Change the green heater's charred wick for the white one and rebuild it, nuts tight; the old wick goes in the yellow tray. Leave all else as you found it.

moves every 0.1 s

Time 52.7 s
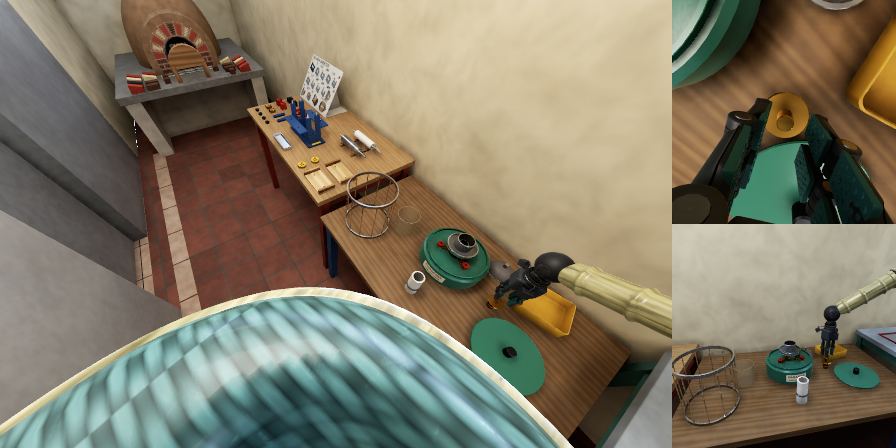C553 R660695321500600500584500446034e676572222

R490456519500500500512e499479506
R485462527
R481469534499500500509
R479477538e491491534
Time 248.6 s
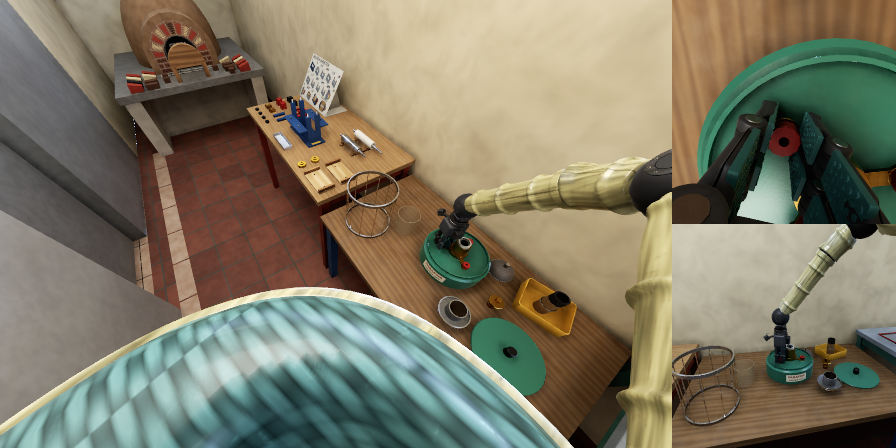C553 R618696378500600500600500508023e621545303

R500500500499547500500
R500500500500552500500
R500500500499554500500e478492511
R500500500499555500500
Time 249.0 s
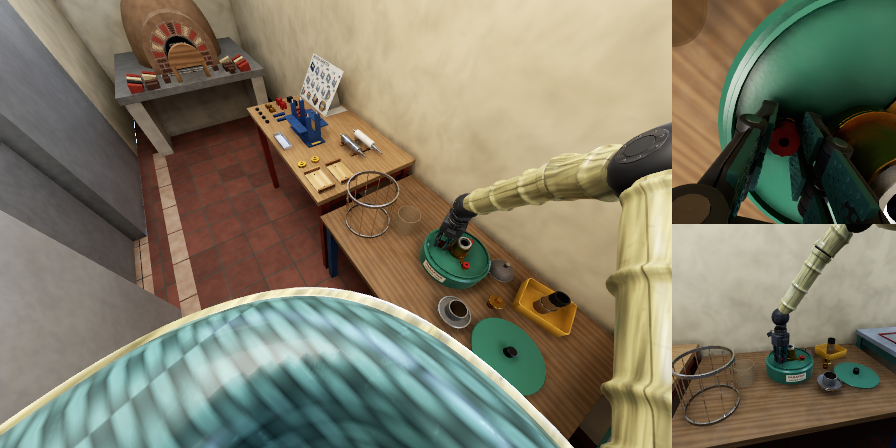C553 R618696378500600500577500436023e613541307

R500500500500555500500
R500500500500555500500
R500500500499555500500e476497511
R500500500500554500500
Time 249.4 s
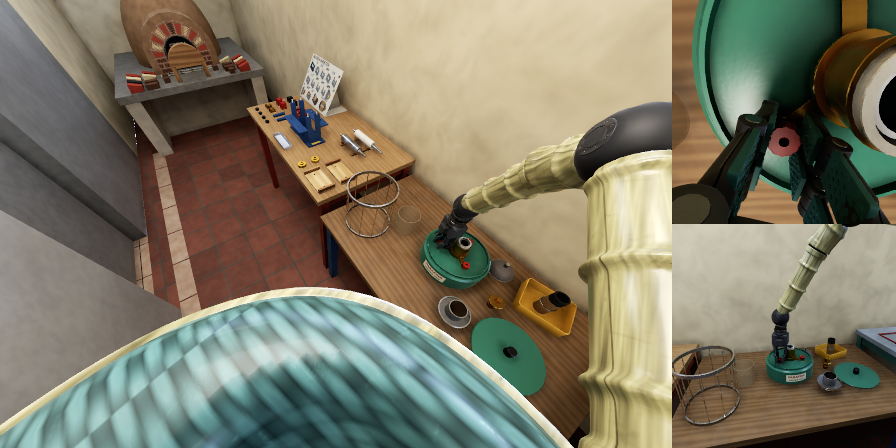C553 R618696378500600500504500400023e602539313

R500500500500536500500
R500500500500514500500
hold
hold
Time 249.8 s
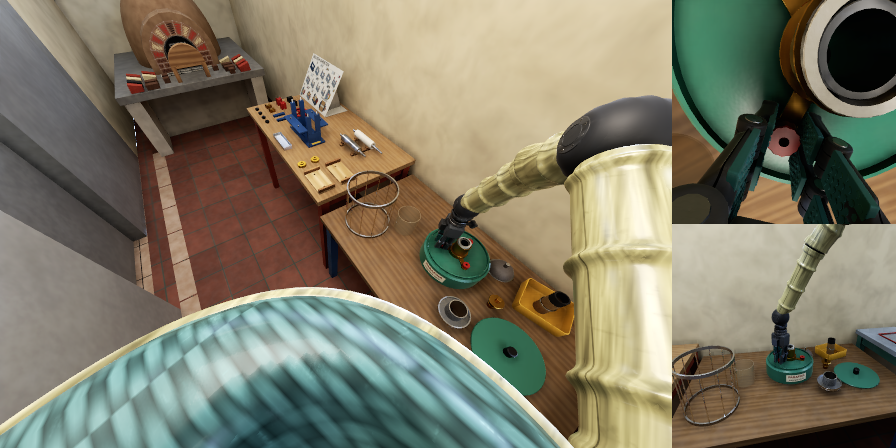C553 R618696378500600500472500404023e597539315

R497500499500475500510
R494500499500450500500
R494500497500441500500e526503489
R499500497500441500500e530506487
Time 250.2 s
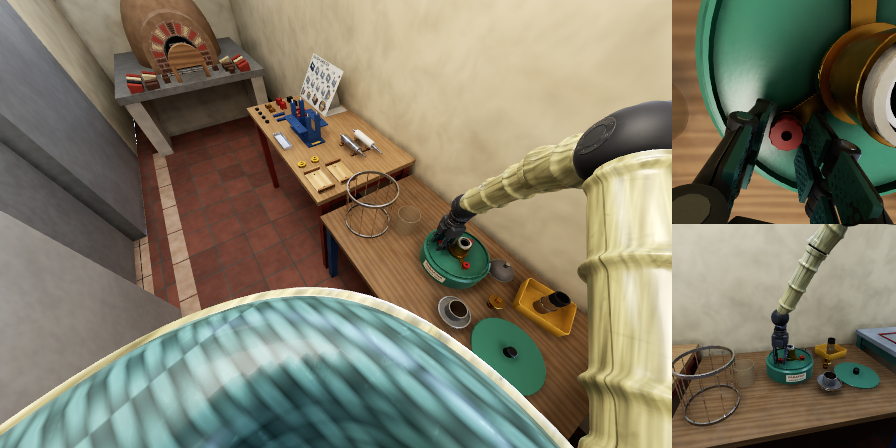C553 R617696377500600500530500405033e604539312

R503500500500441500500
R505500503500441500500
R503499505500441500500
R501499506500441501500e529517486
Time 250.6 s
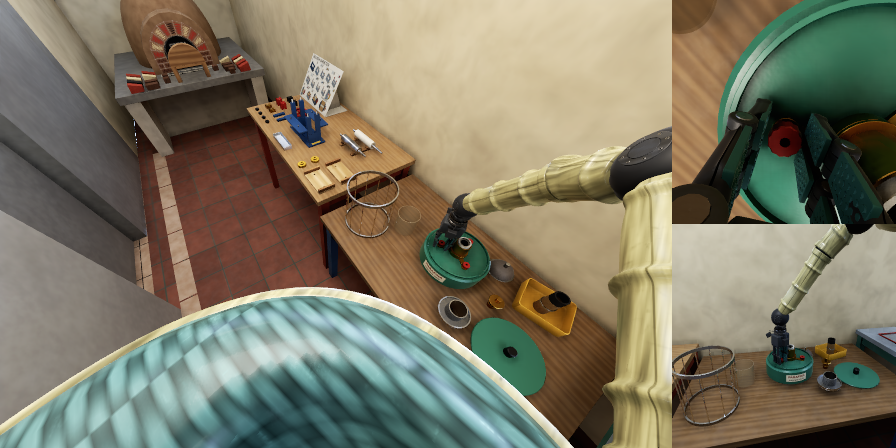C553 R618696378500600500593500464033e616543306

R499499505500441501500e528517485
R498501502500441500500e524515486
R497500500501443500500
R496500498501444500500
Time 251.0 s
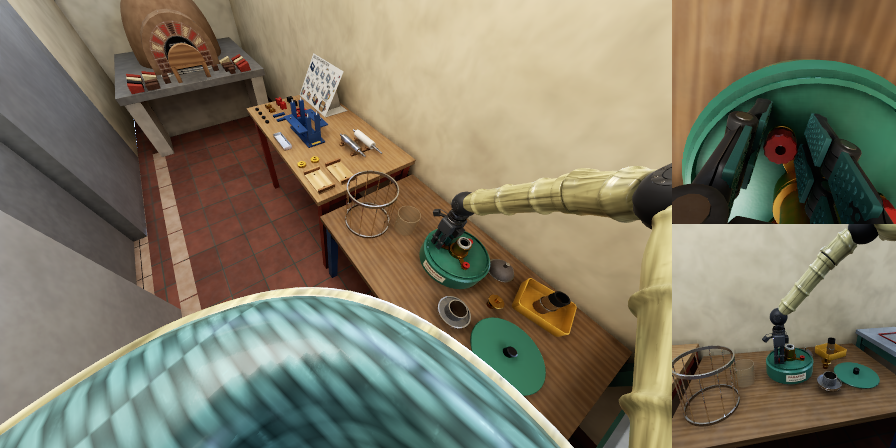C553 R617696379500600500586500551033e627550300

R497500498500445500500
R498500497500445500500e518513487
R498500497500446501500
R499500497500446501500e519516485
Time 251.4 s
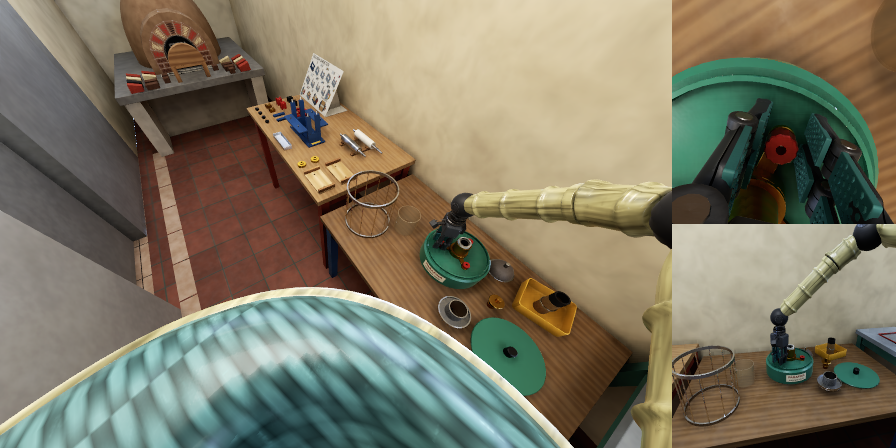C553 R616696378500600500520500598033e634555295

R500500497500446500500e519517484
R501500497500446500500
R502500499500448500500
R503500501501450500500e509510492
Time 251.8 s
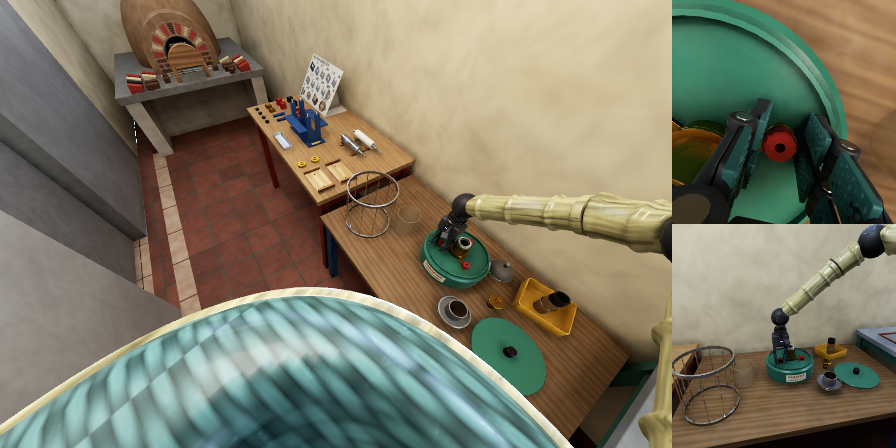C553 R617696377500600500442500581033e640561290

R504499503501454500500
R503500502500471500500
R501501500500494500482
R500500500500521500500
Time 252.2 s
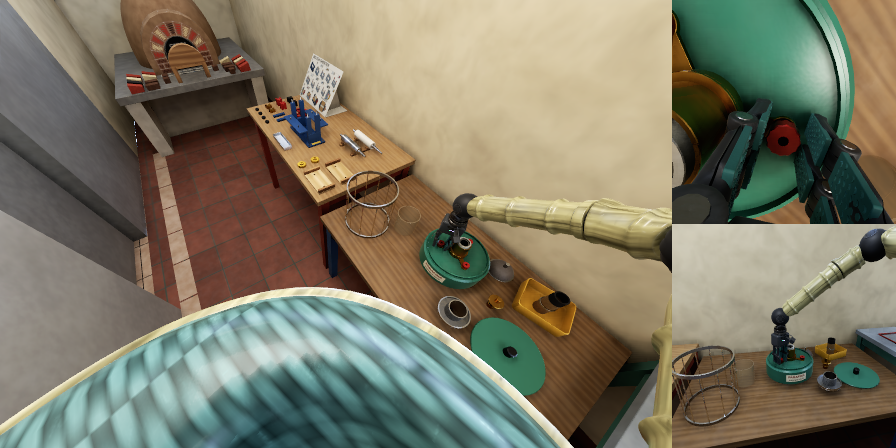C553 R618697378500600500414500550033e642564288

R499499500500541500500
R499499501500551500500
R499499501500553500500
R499499501500553500500
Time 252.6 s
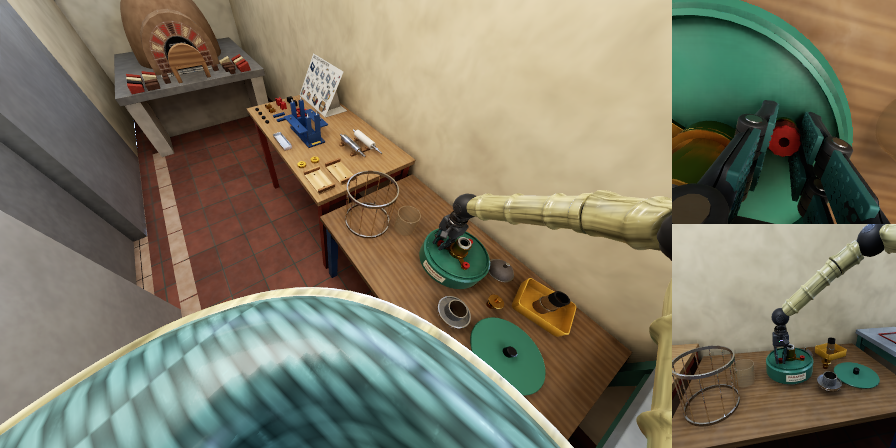C553 R618697378500600500467500594022e638558292

R499499501500554500500e488487509
R499499501500554500500
R499499501500554500500
R499499501499554500500e484487511
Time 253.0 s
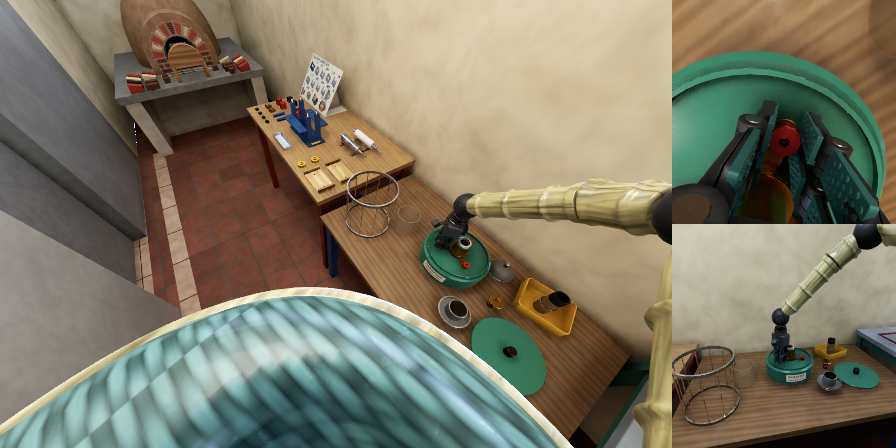C553 R618696378500600500546500589022e632552296

R499499501499554500500
R499499501499555500500
R499499501499557500500e479487513
R499500501499559500500
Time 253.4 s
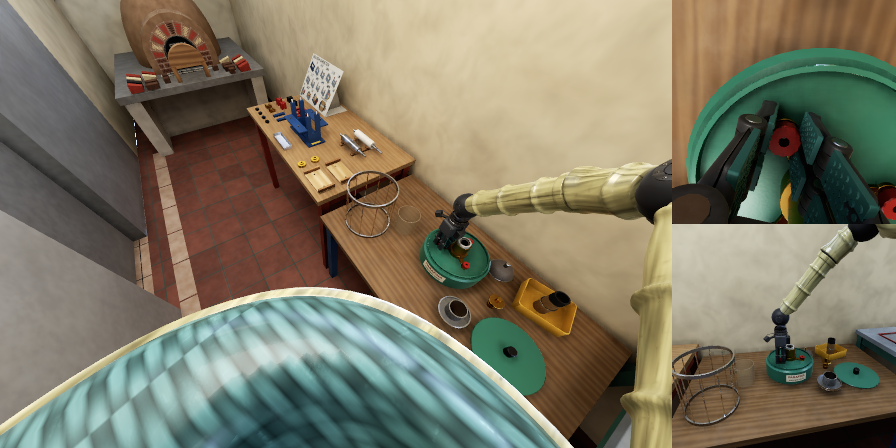C553 R618696378500600500597500525022e624547301

R499500501500560500500
R499500500500558500500e476489513
R499500500499559500500
R500500500499559500500
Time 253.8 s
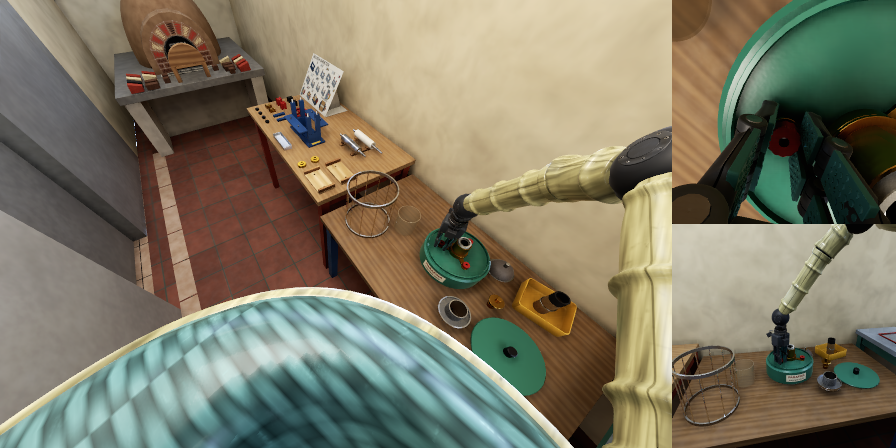C553 R618696378500600500579500439022e613542307

R500500500499559500500
R500500500499559499500e472495513
R500500500499558499500
R500500500499555499500
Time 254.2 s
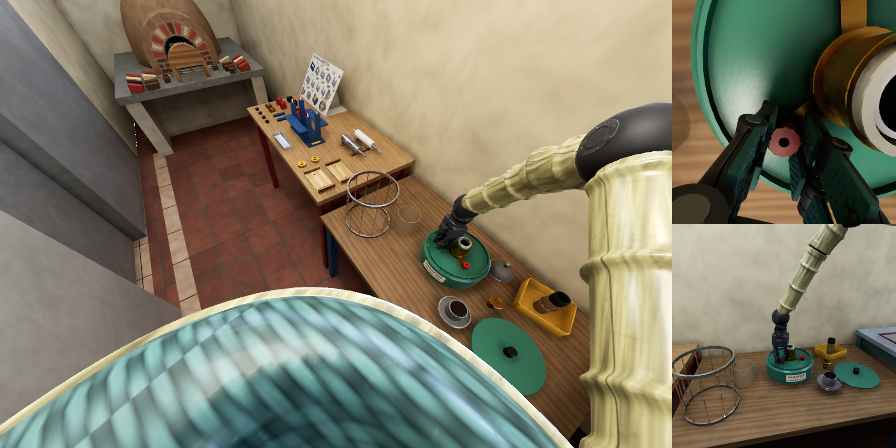C553 R618696378499600501502501400022e601539313

R500500500499534499500
R500500500499512500500
hold
hold
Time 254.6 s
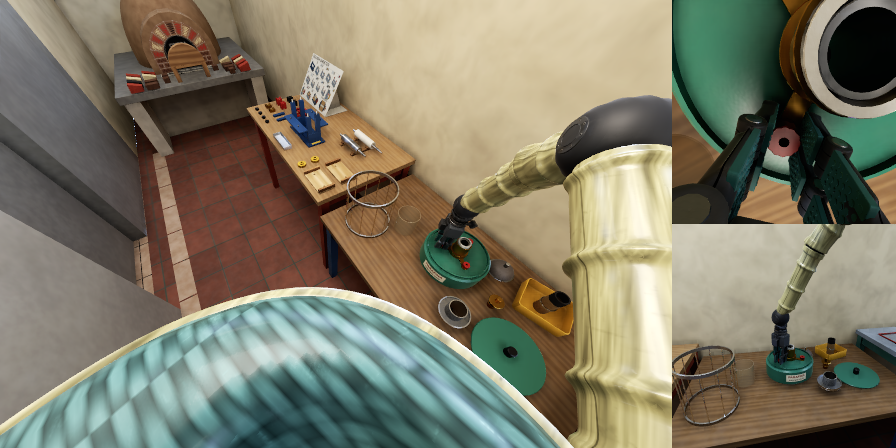C553 R618696378500600501471500404022e597539315

R497500499500475500510
R494500499500450500500
R494500497499441500500
R499499497500440500500e531504486
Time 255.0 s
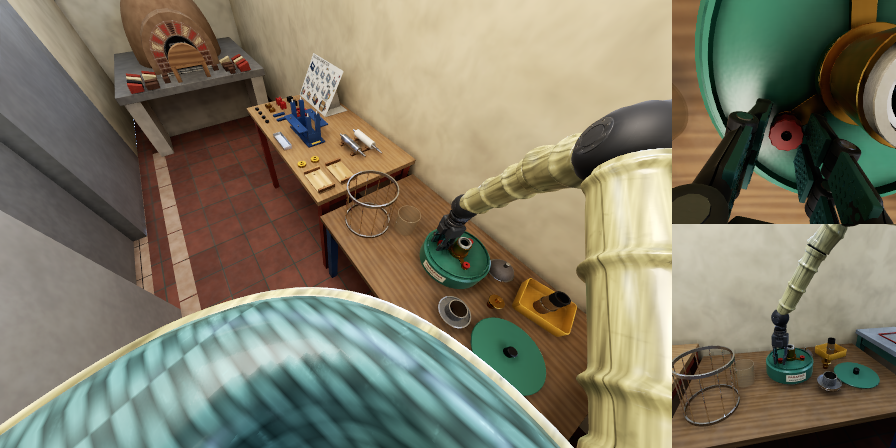C553 R616696377500600500530500405033e603539312

R503499500500441500500
R505500503500441500500
R503500505500442501500
R501500506500441501500
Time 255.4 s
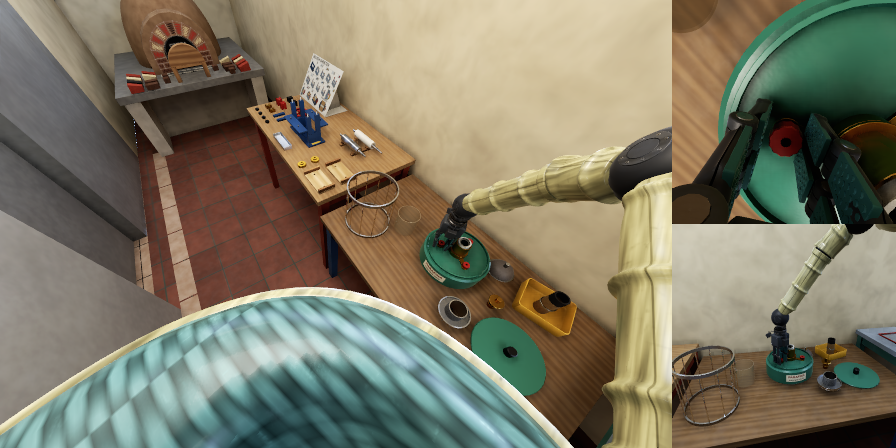C553 R618696378500600500594500465033e616543306

R500499505500442500500e525514486
R497500502500441500500e524515486
R497500500501443500500
R496500498501444500500
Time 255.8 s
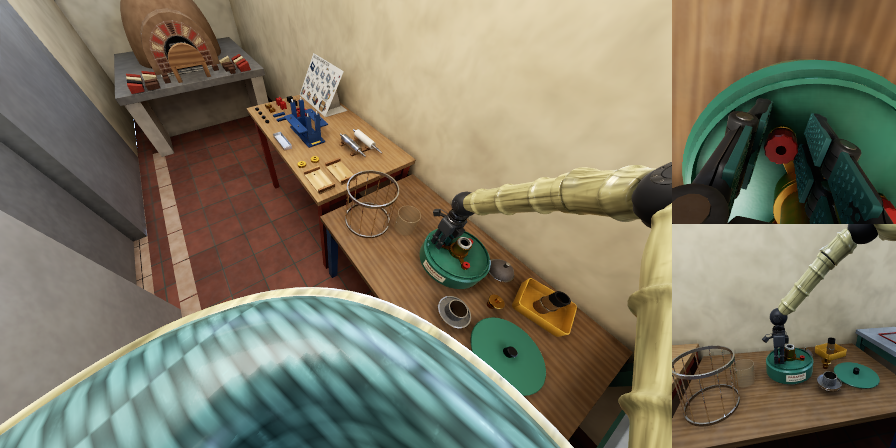C553 R617696379500600500586500550033e626549300

R497499498500444500500
R498500497500445500500e519514487
R499501497500445500500
R500500497500446501500e520516484
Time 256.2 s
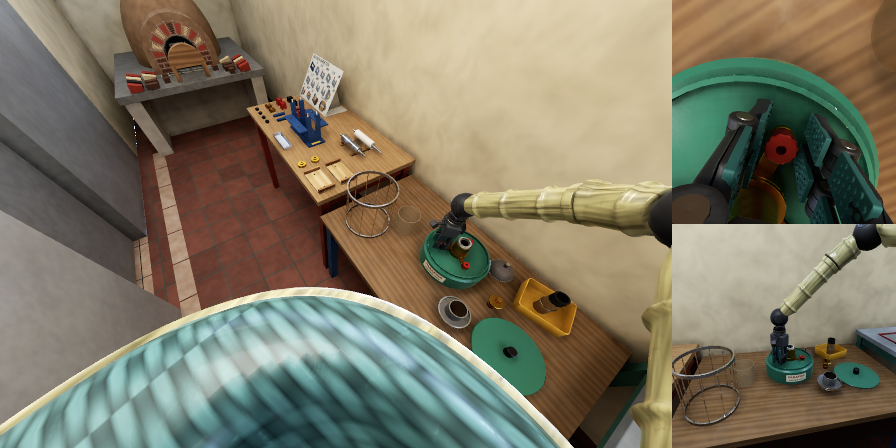C553 R616696378501600500520500598033e634555295

R499500497500446501500e519518485
R501500497500447500500
R502500499501448500500e511510490
R503500501501449500500
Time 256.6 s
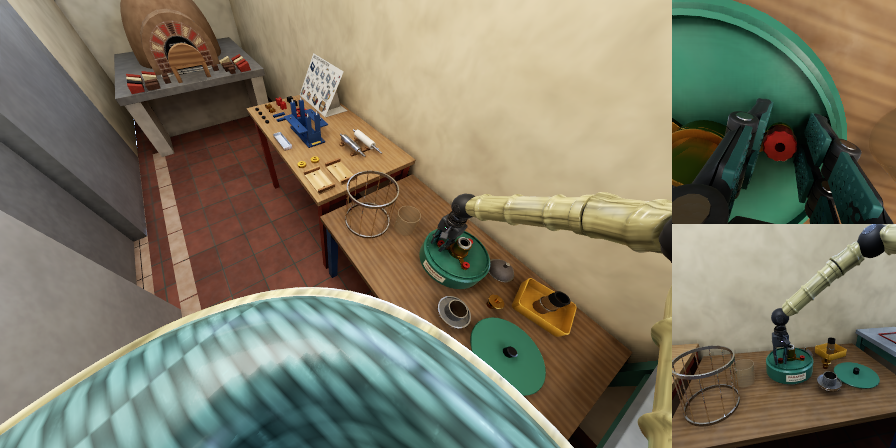C553 R617696377500600500442500582033e640561290

R504500502500454500500e507512494
R503500502500472500500e505508495
R500500501500494500483
R500499500500520500500e493490507
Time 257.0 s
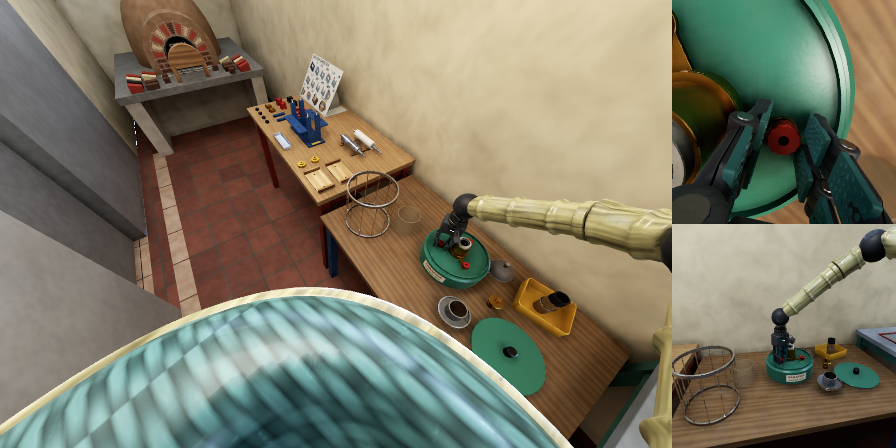C553 R618696378500600500414500551026e642564288

R499500500500541500500
R499500501500552500500
R499500501500553500500e490490509
R499500501500554500492
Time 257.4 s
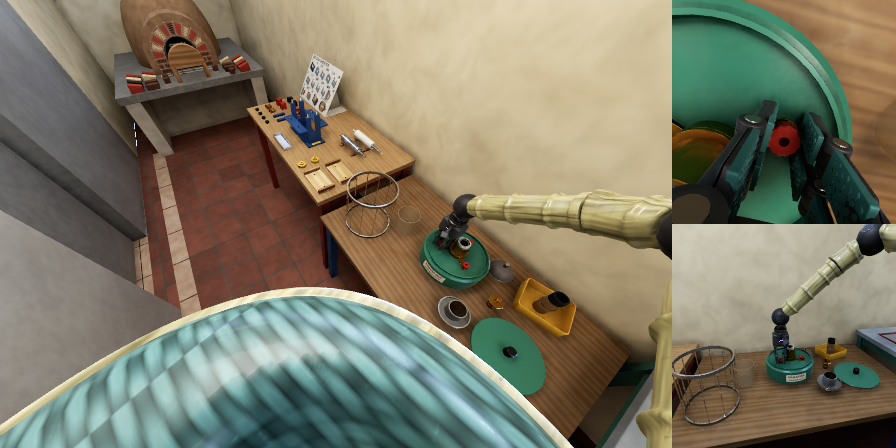C553 R618697378500600500466500594023e638558292

R499500500500555500500
R499500501499555500500e486487510
R499500501499555500500
R499500501499556500500e483486511
